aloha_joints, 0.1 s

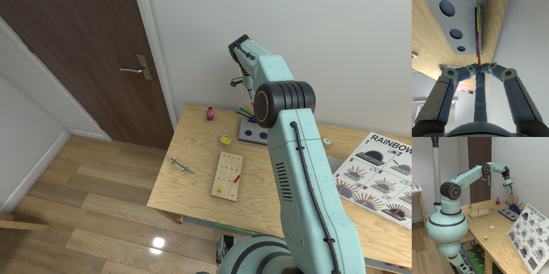R joints -19 62 40 -31 85 55, 660 94 211, 2 -52 -86, 86 -43 28, 1, tips 0 -9 146, 8 5 146, -7 4 146. Torso joints 317. Base. Head 12 57. Camera 37 225 756, 53 11 -84, 21 -98 0
[-0.329, 1.075, 0.700, -0.546, 1.479, 0.967, 0.01, 0.000, -0.009, 0.146, 0.008, 0.005, 0.146, -0.007, 0.004, 0.146, 0.317, 0.000, 0.000, 0.000, 0.211, 0.995]

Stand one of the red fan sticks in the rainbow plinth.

[-0.327, 1.074, 0.712, -0.548, 1.469, 0.972, 0.00, 0.000, -0.007, 0.145, 0.005, 0.003, 0.145, -0.005, 0.003, 0.145, 0.317, 0.000, 0.000, 0.000, 0.209, 0.993]
